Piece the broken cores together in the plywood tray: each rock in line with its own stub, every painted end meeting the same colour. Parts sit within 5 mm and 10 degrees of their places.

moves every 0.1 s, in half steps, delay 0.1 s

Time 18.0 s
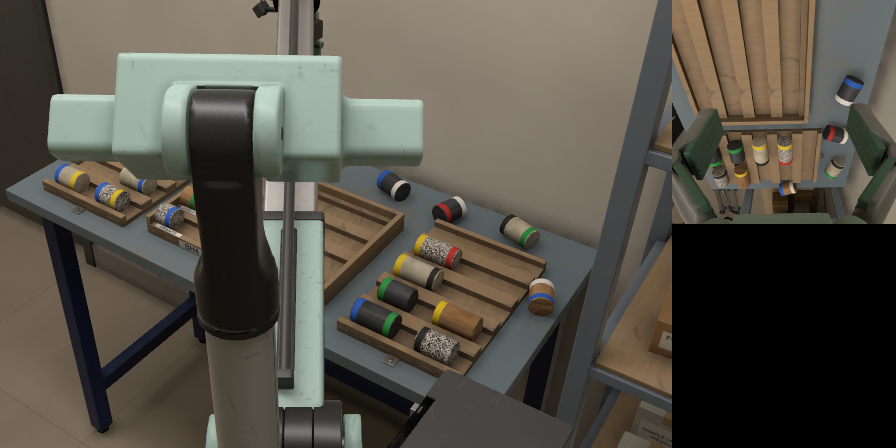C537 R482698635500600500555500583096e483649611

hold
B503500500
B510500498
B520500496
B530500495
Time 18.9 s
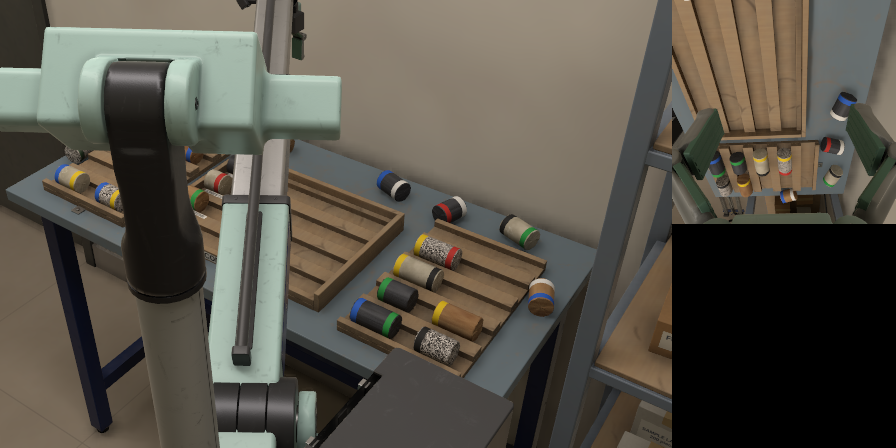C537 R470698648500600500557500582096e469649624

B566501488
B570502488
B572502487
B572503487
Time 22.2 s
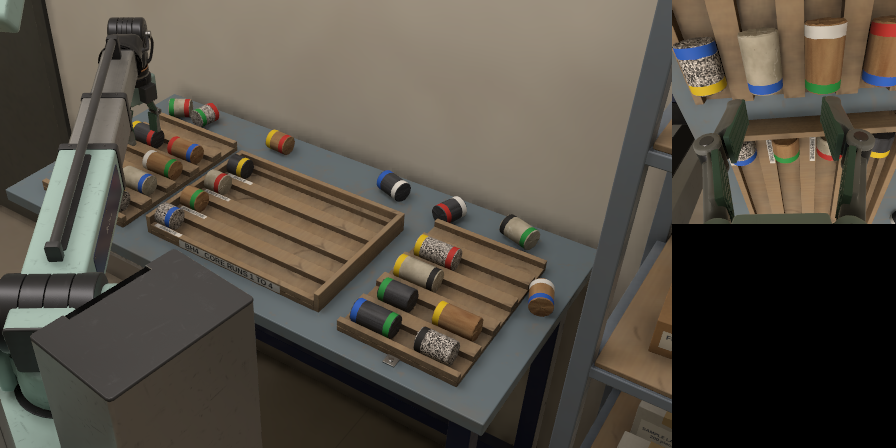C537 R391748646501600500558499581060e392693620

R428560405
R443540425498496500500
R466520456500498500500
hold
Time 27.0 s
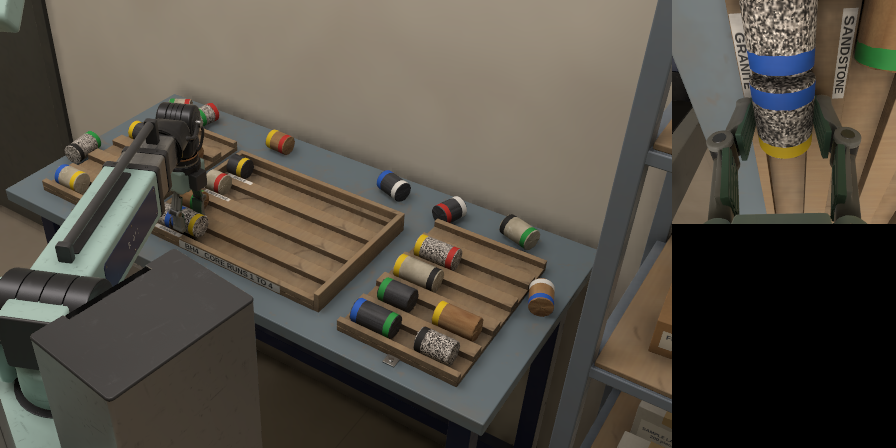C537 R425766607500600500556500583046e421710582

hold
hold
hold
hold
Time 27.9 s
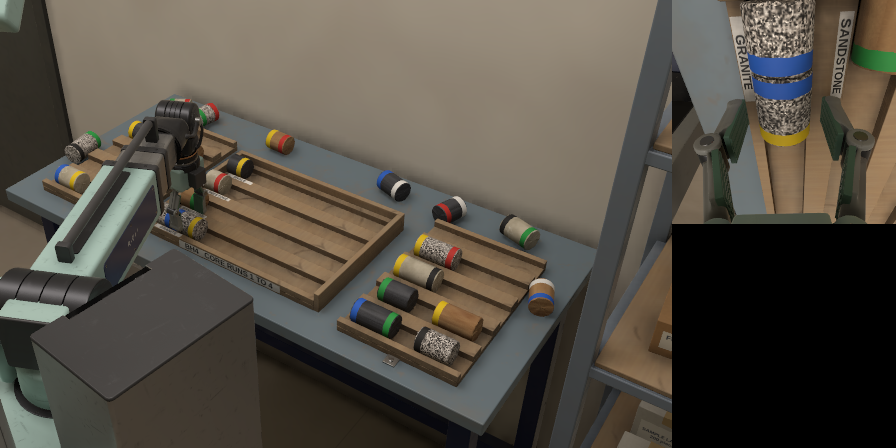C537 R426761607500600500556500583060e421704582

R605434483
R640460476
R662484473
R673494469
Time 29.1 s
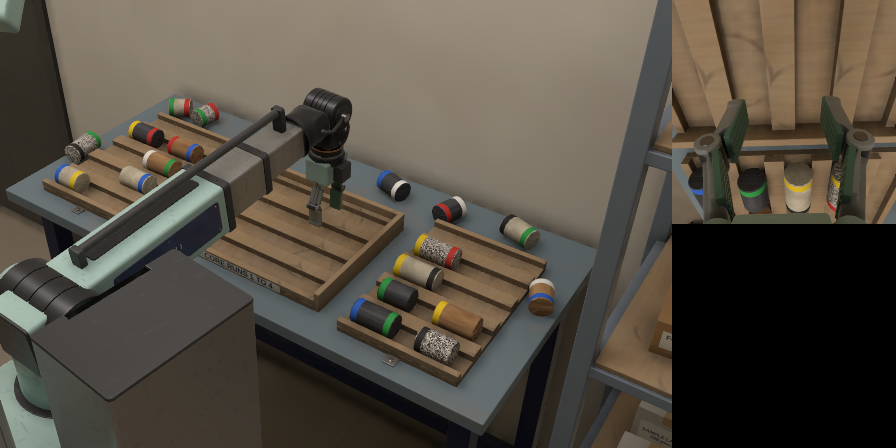C537 R503752594499600500556500583060e488697575

R678502471
R678504471
R673512469
R664522471500502498500
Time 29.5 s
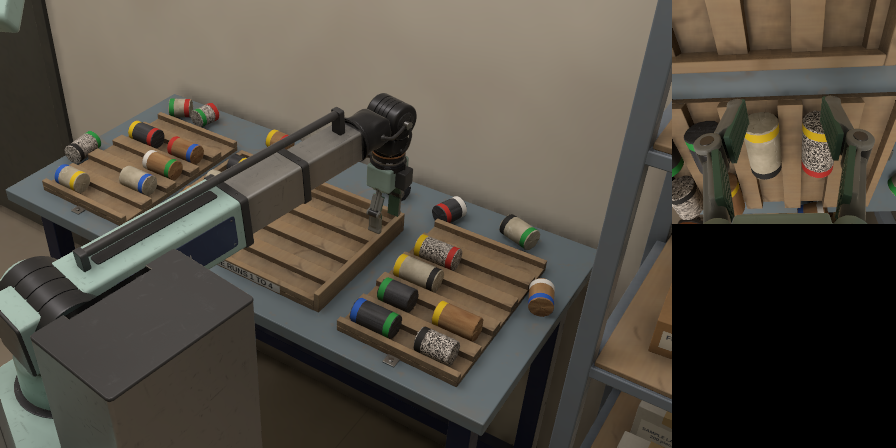C537 R536753589499600500556500583060e514697573

R634528477
R601526484
R559518490
hold
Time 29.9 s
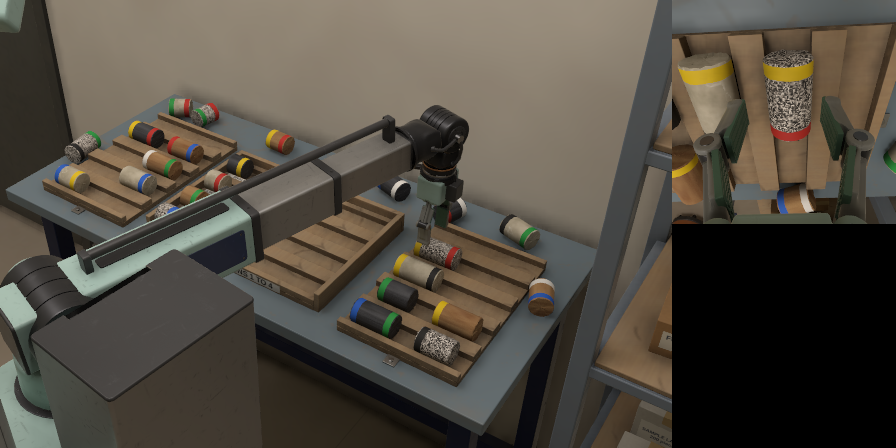C537 R551757586500600500557500582060e531701571

hold
hold
hold
R500522500
R498542500500498500500
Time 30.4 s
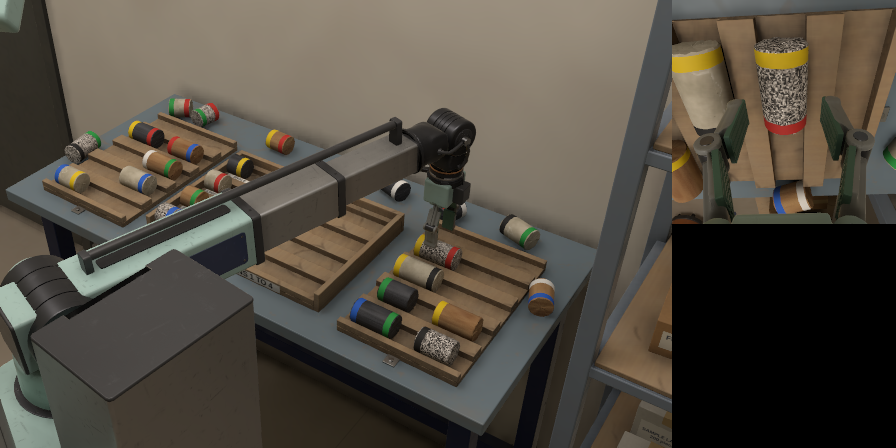C537 R552757586500600500557500582060e532701571

R498558500
R498558500
R500542500
hold
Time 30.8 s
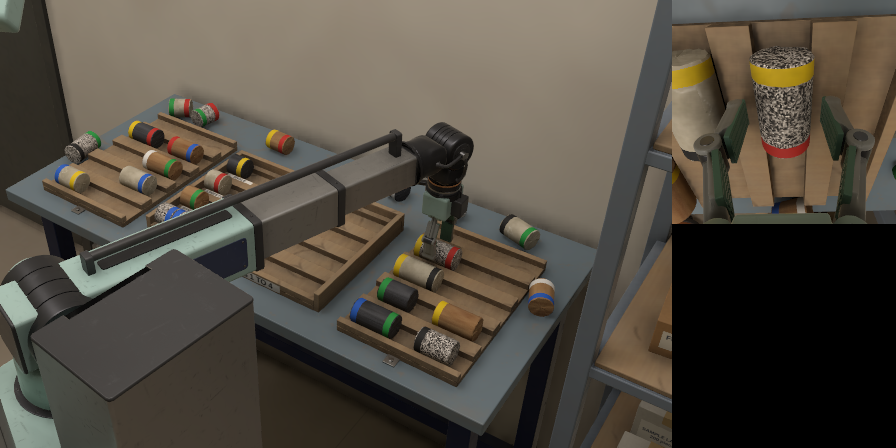C537 R552767586500600500556500583060e532709571

hold
R500500500500500500475
hold
hold
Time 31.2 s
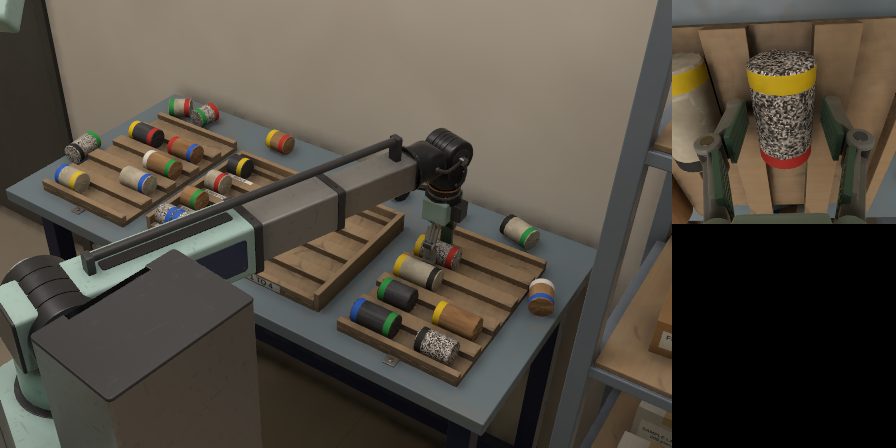C537 R552767586500600500556500583057e532710571

hold
hold
hold
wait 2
R500474500
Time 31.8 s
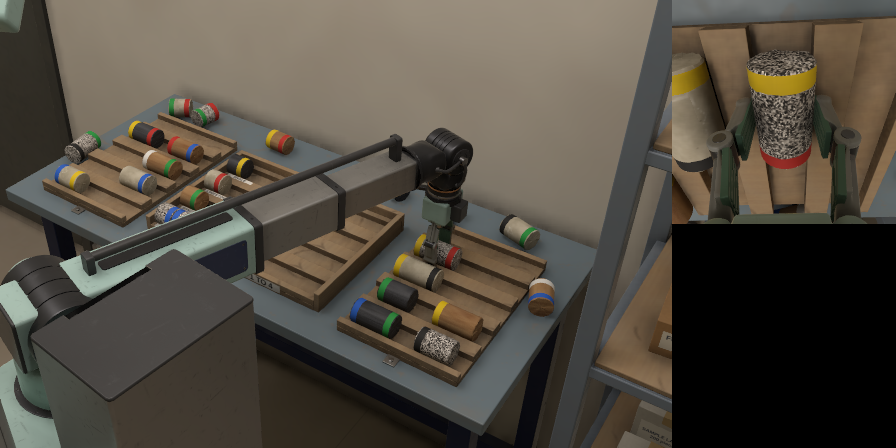C537 R552767586500600500556500583046e532710571

R498448500
R482414501
R456398502
R414410508
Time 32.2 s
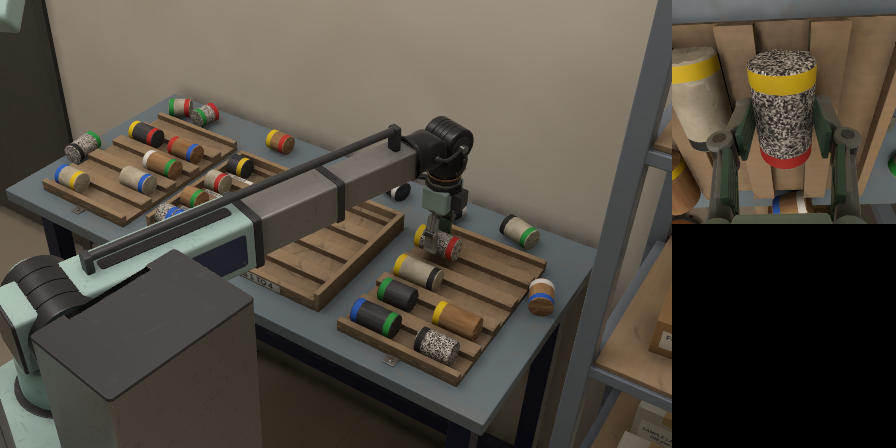C537 R550757586500600500556500583046e530701571

R374438512
R342470514
R328486514
R324494513
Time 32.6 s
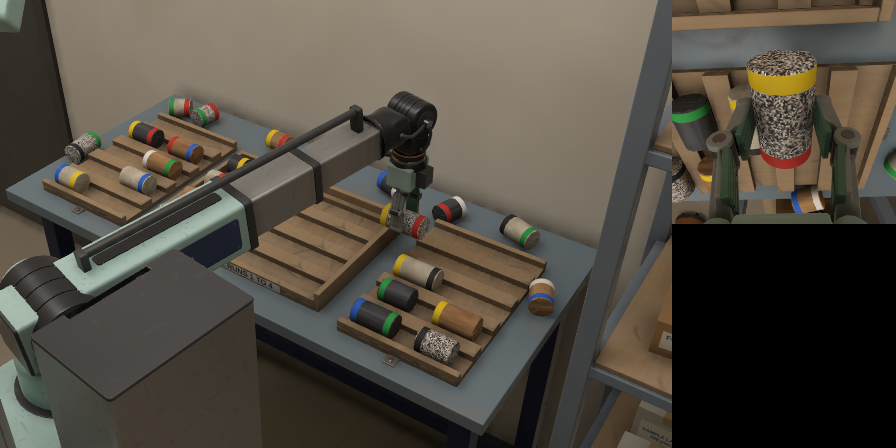C537 R524749588501600500556500583046e509695571

R324498515
R324500515
R324498515
R322498515
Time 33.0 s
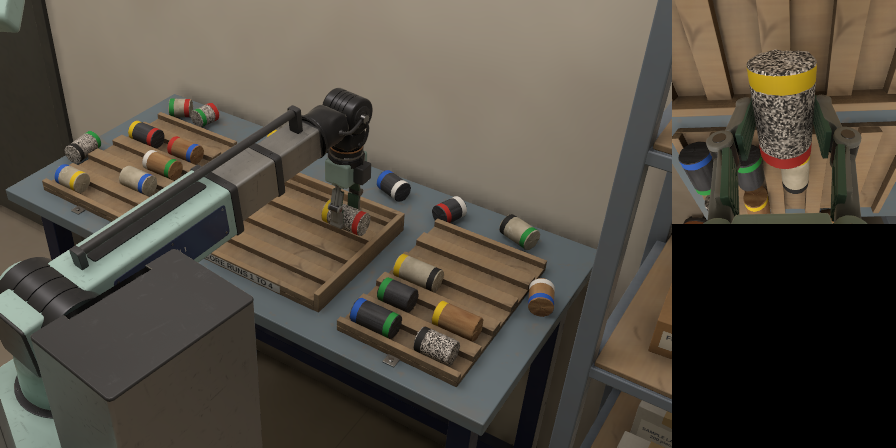C537 R499749590501600500556500583046e482695571

R322498515
R322498515
R324500515
R328508514
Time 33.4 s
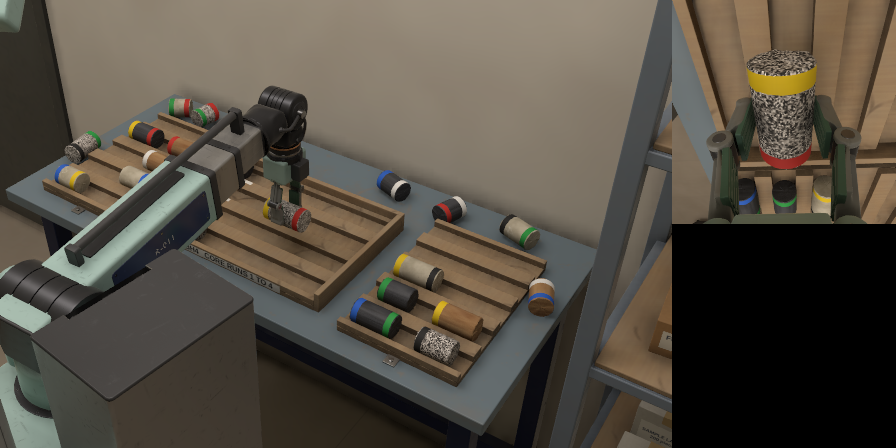C537 R469749593501600500556500583046e457695571

R338518515
R366522511
R398520508
R440514506
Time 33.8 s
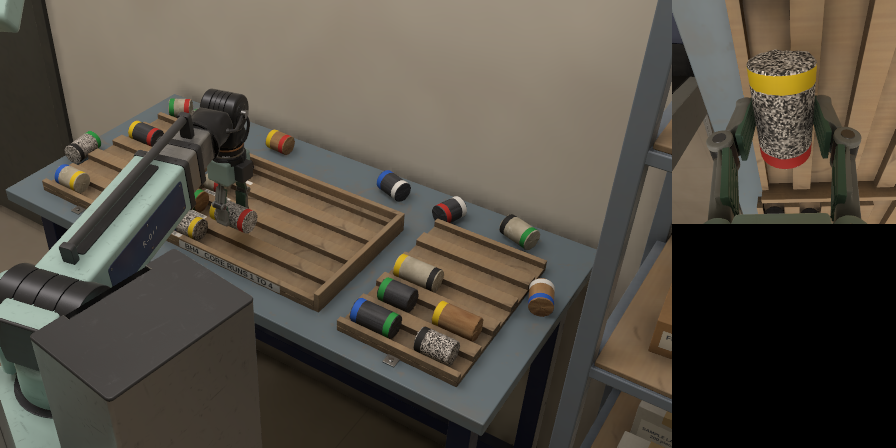C537 R446753595501600500556500583046e437698571

R472506504
hold
hold
hold
R500516500
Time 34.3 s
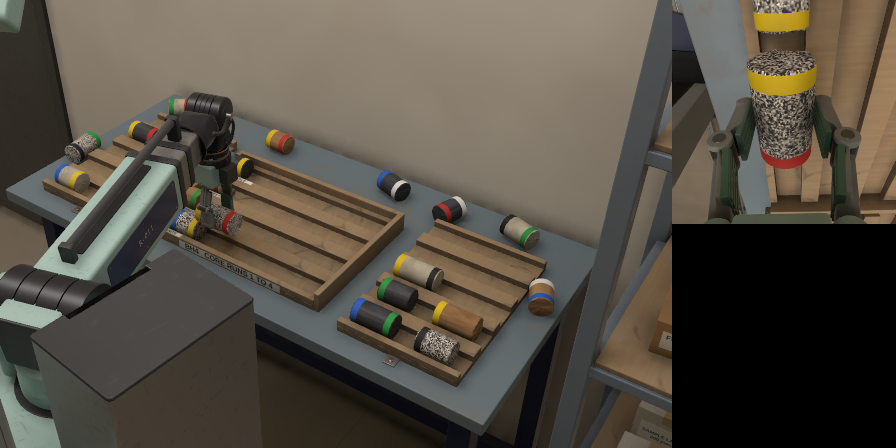C537 R442754595500600500556500583046e434699571

R498534502
R496556503
R494562503
R494556503
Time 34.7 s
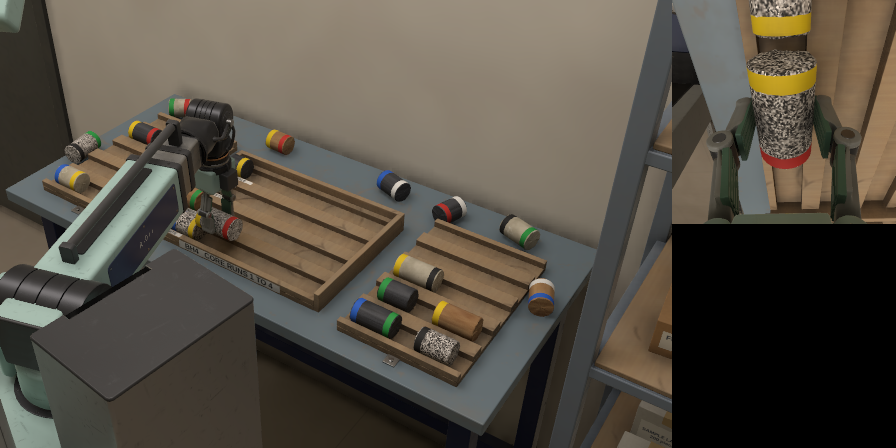C537 R442760595500600500556500583046e434705572

R492544503
R494524503
R496512503500500500513
hold
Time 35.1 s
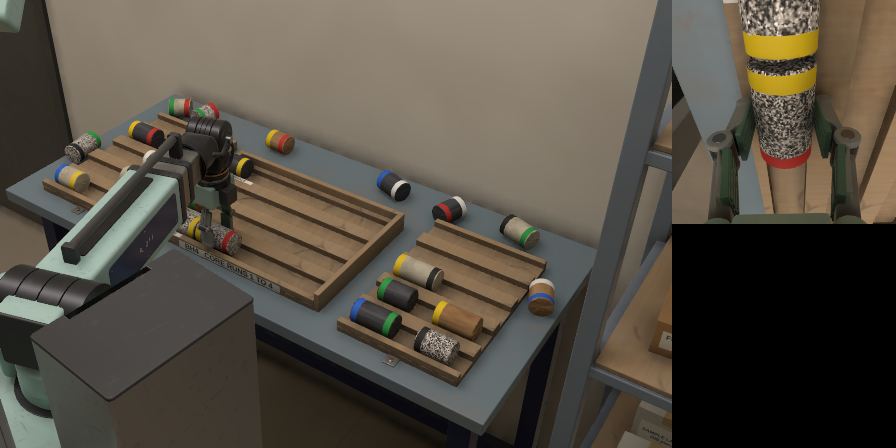C537 R441767596500600500556500583046e433710572

hold
R500500500
hold
hold
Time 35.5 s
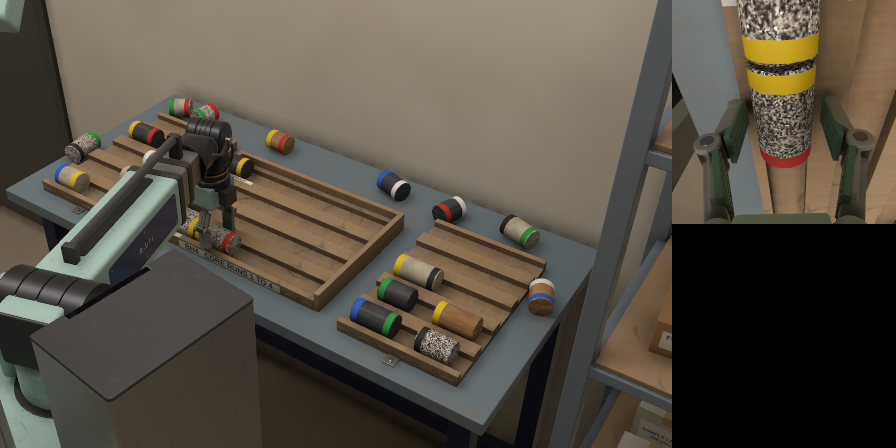C537 R441767596500600500556500583060e433710572

hold
hold
R500476500
R499450504
R495424525500508500500
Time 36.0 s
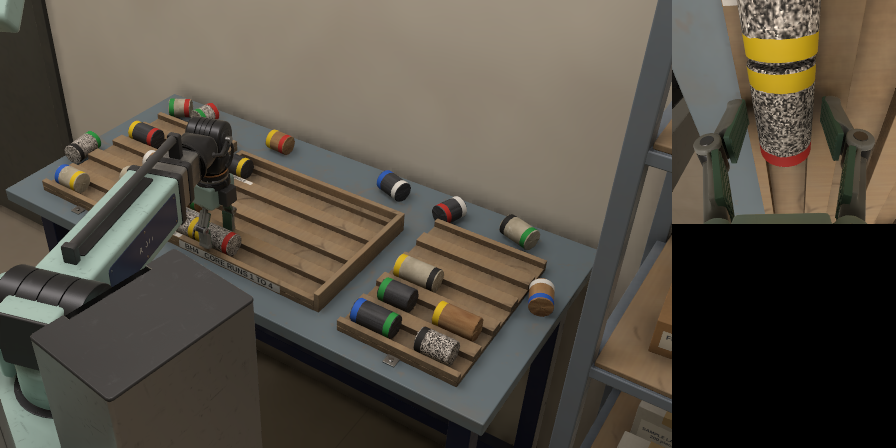C537 R441763596500600500556500583060e433707572

R491416552500520500500
R487432593500536500500
R482456628500548500500
R477480655500556500500
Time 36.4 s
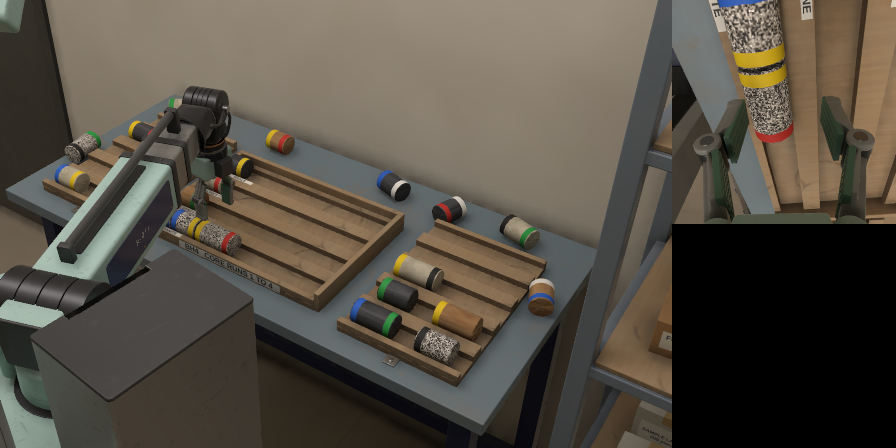C537 R439752611500600500571500570060e432698584

R473492667500560500500
R474498669500562502500
R474500669500562502500
R473500667502564500500
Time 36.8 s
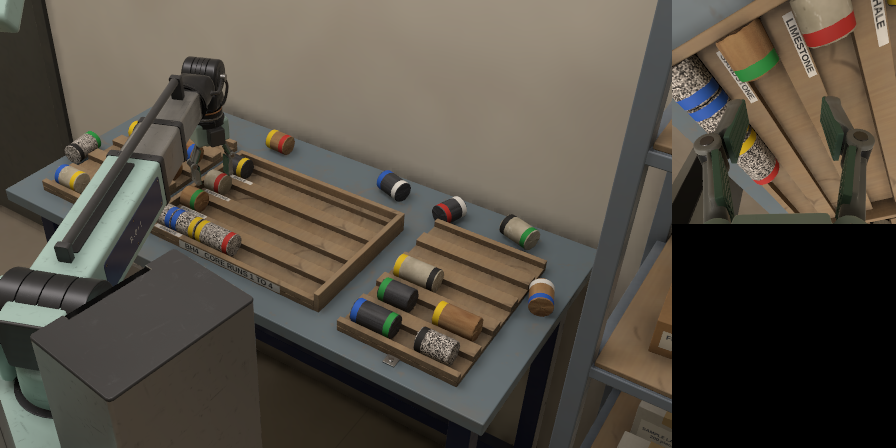C537 R434752639500600499591500542060e430697611

R473500667502564500500
R473500667502564500500
R474500669500562500500
R474500669500562500500
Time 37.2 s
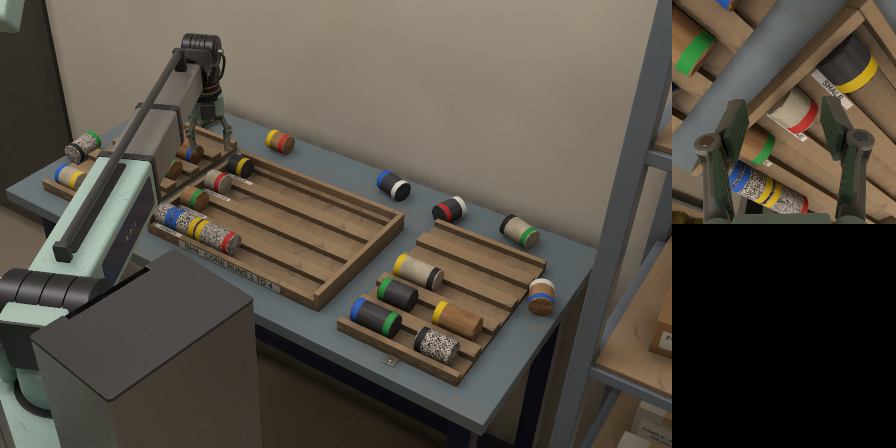C537 R430752663500600500599500511060e427697638

R474500669500562500500
R474500669502564500500
R475502669502564500500
R473504669502562500500
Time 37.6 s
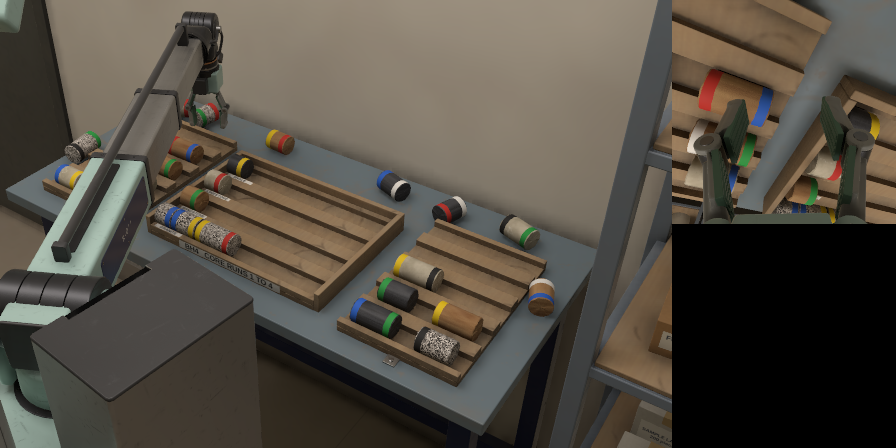C537 R425752694500600500596500471060e423696666

R473510667502562500500
R474522661502560502500
R477536649500556502500
R481542620500544502500
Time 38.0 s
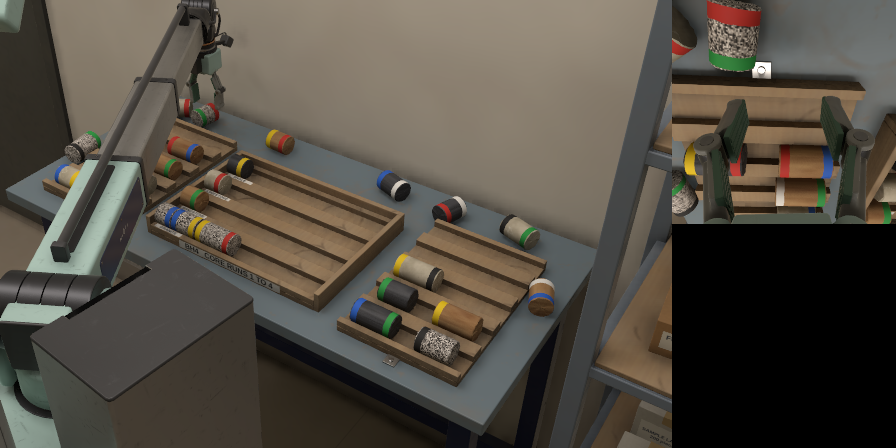C537 R421756720500600500581500442060e420699692

R486538589500534500500
R493526549
R497512523
hold
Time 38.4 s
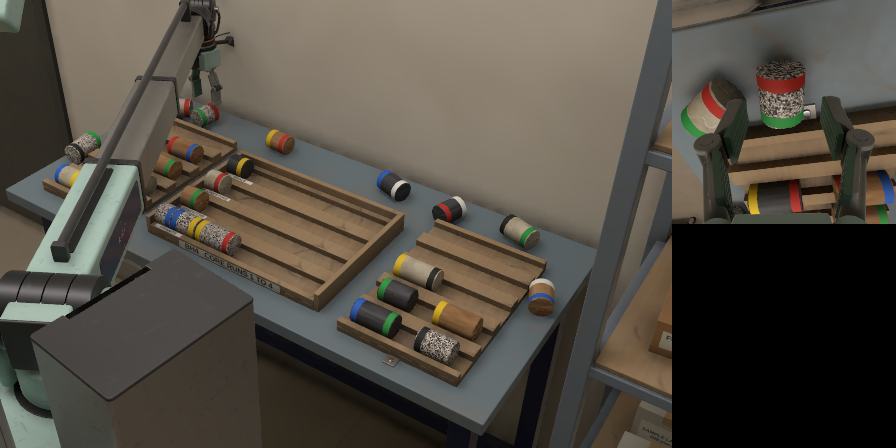C537 R420760729500600499574500433060e418703704

hold
R500500500
hold
R500512500
R502532500500502500500
R502552500
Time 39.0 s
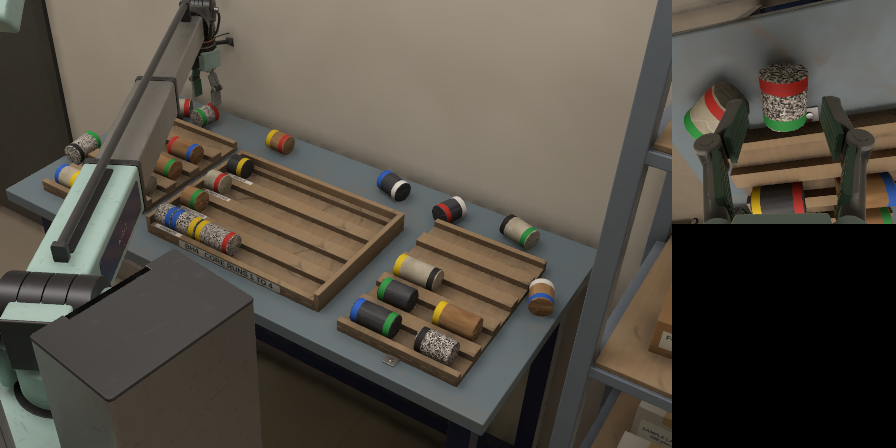C537 R420761729500600500574500433060e418705704

R502560500
R500552500
hold
hold
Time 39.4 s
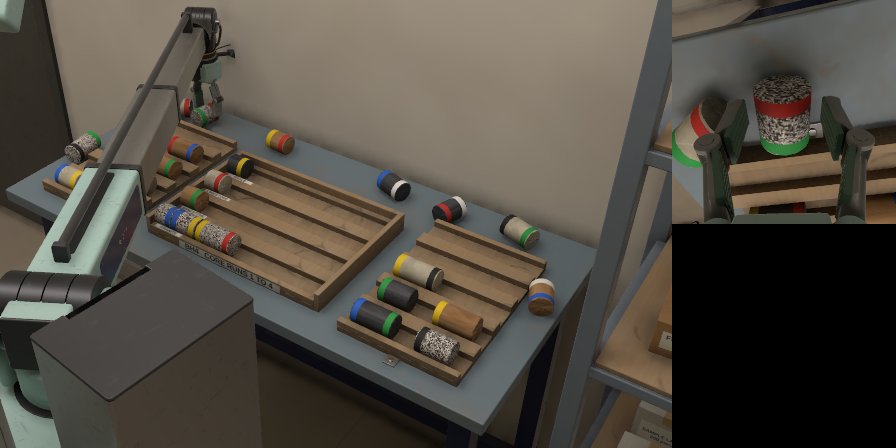C537 R420770729500600500573500432060e418713704

R500502500
R500500500500500500475
hold
R500500500
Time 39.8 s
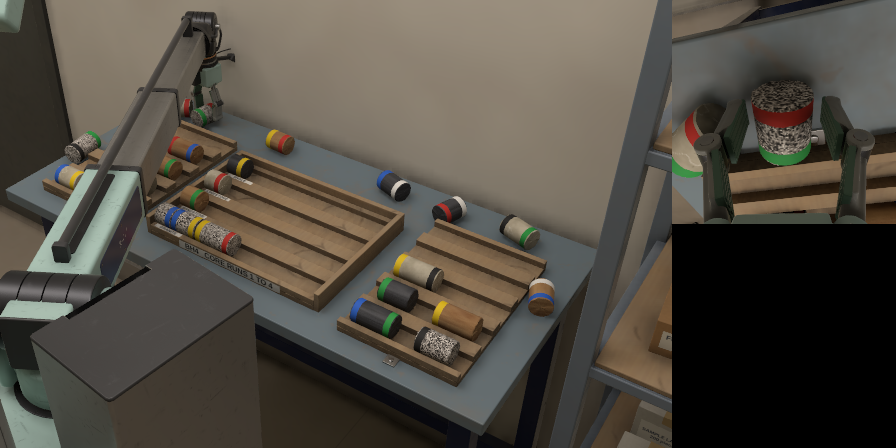C537 R420770729500600500573500432052e418713704

hold
hold
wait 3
R500476500
R500448498
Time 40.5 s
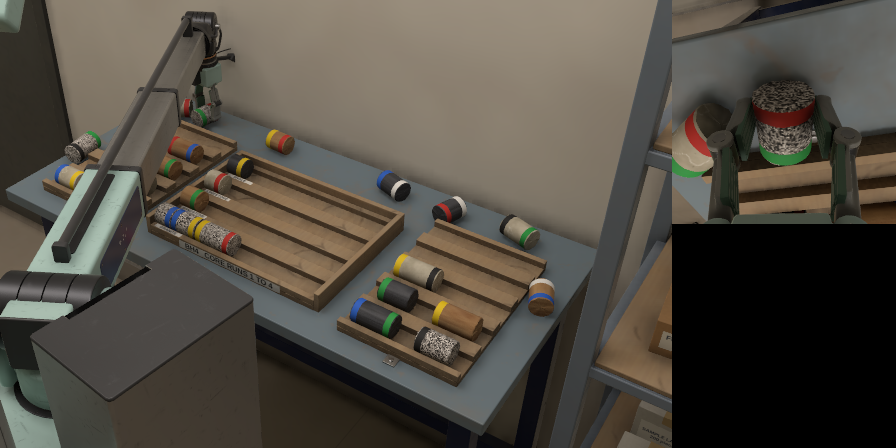C537 R420770729500600500573500432046e418713704

R501410494502498500500
R505388479500494500500
R514398443500480500500
R524420402500466500500
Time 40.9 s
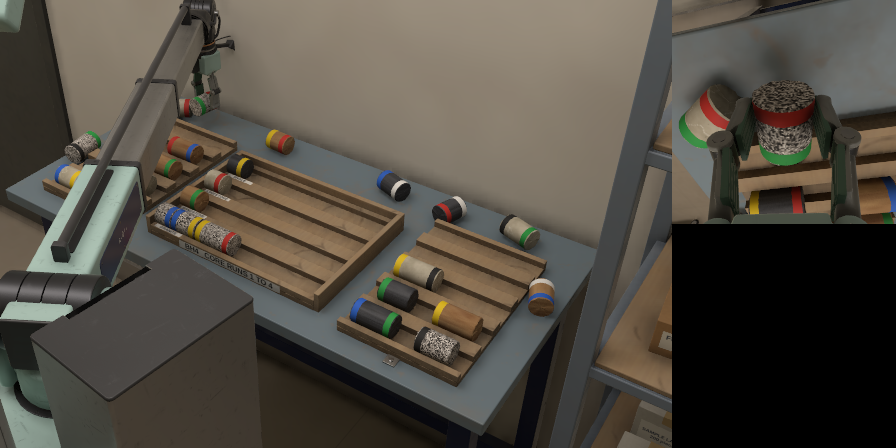C537 R421755726500600500576500435046e419699701

R533454362500452500500
R538476341500446500500
R541492333500442500500
R543498330500442500500
